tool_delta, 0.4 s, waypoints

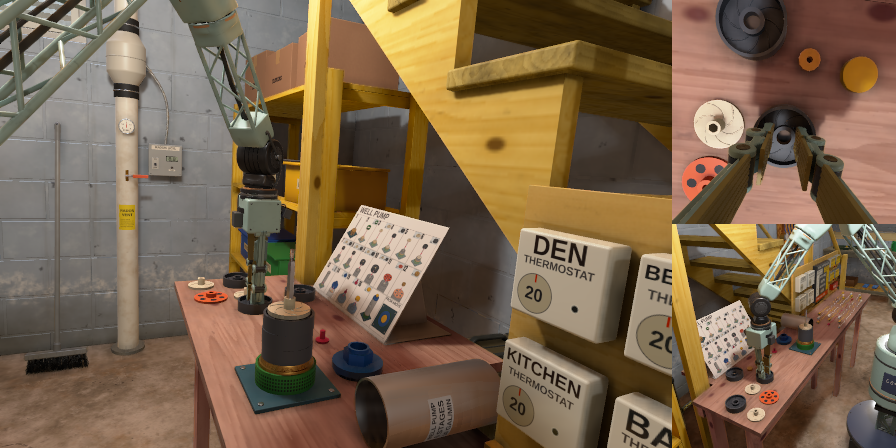R -178 345 1026, 0 100 0, 40 0 -92, 29. Camera 386, 1 15 99, 100 -7 0

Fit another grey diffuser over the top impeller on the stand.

R492594400500500500491
